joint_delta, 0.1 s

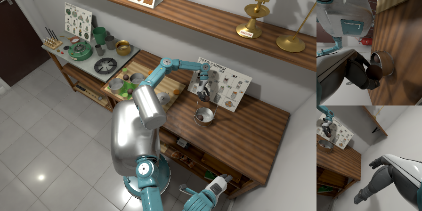R joints 116 87 -50 113 113 -87 7, 381 -360 417, 23 13 -97, 84 48 26, 96, tips 15 -12 123, 21 106 124, 4 106 125. L joints 101 58 -99 69 146 -83 -148, 540 300 137, 43 -48 -76, 75 66 0, 32, tips 15 -12 124, 15 -75 125, 6 -44 72. Torso joints 253. Base. Camera 155 -505 1296, 2 56 -83, 99 -10 -5

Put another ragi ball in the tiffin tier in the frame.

R501500501500501498501500 L456461567526461514536484t500497500i500504500m500500500
